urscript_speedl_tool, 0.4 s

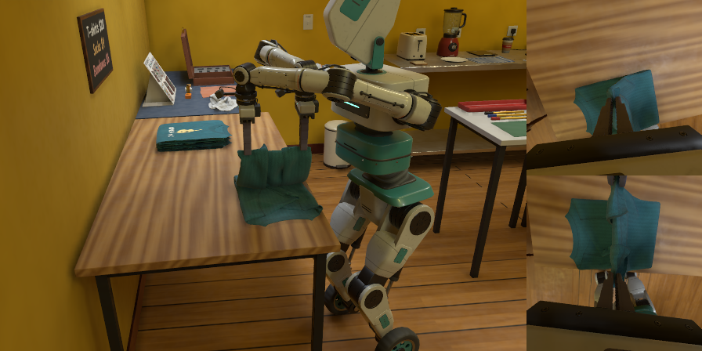R 128 540 1440, 0 100 5, -7 -5 100, 6. L -62 539 1403, -1 100 5, -7 -5 100, 9. Base. Camera 734, -1 41 91, 100 2 0

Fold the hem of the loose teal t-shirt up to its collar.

speedl(in_tool([-0.009, -0.085, 0.079, -0.13, 0.02, 0.01]), a=5) # right
rq_move(240) # right
speedl(in_tool([-0.009, -0.086, 0.078, -0.12, 0.01, 0.02]), a=5) # left
rq_move(240) # left
set_base([0.000, 0.000, 0.000])
